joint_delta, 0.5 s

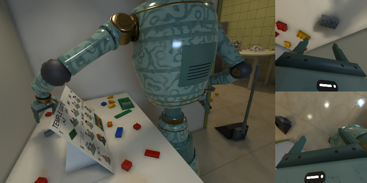R joints -44 9 0 117 134 111 113, 26 -334 732, -34 -30 -89, -62 78 -3, 110. L joints -35 60 26 86 75 -60 -142, 291 670 856, 31 22 -93, -57 82 0, 81. Torso joints 396. Base. Camera -568 457 1240, 85 -37 -37, -42 -90 -8

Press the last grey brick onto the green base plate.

L477449497481468560433500 B500500500
